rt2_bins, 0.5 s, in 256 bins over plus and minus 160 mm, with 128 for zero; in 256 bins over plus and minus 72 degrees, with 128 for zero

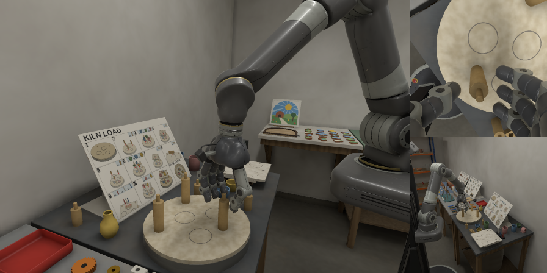R 350 405 136, 5 0 -100, 98 -18 5, 51, tips 0 -38 176, 30 32 178, 0 37 179, -30 34 178. Base. Camera 16 852 441, 65 -72 -24, -74 -68 2

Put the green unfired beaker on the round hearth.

0 150 110 170 128 129 136 89 128 118 128 128 145 128 128 140 127 128 140 128 128 128 128
